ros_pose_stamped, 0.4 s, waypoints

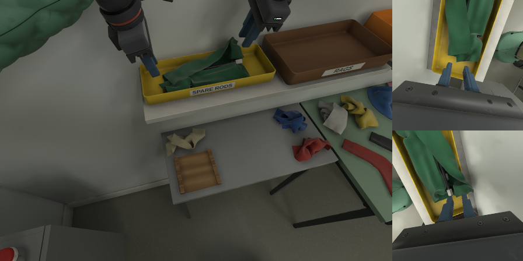R 831 -1 469, 27 17 -95, 96 -3 27, 21. L 796 242 456, 11 -17 -98, -99 -3 -11, 27. Base. Camera 417 211 748, 52 -9 -85, -21 -98 -3
right_pose: {position: {x: 0.8314, y: -0.0013, z: 0.4692}, orientation: {x: 0.698, y: 0.697, z: 0.159, w: 0.037}}
right_gripper: {position: 0.0212}
left_pose: {position: {x: 0.7961, y: 0.2424, z: 0.4559}, orientation: {x: 0.711, y: -0.695, z: 0.100, w: 0.023}}
left_gripper: {position: 0.0272}
base: {forward: 0.0000, left: 0.0000, turn_left: 0.000}

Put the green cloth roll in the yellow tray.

right_pose: {position: {x: 0.7993, y: 0.0074, z: 0.4570}, orientation: {x: 0.699, y: 0.709, z: 0.080, w: -0.041}}
right_gripper: {position: 0.0252}
left_pose: {position: {x: 0.7962, y: 0.2425, z: 0.4557}, orientation: {x: 0.711, y: -0.695, z: 0.100, w: 0.023}}
base: {forward: -0.0001, left: 0.0000, turn_left: 0.000}
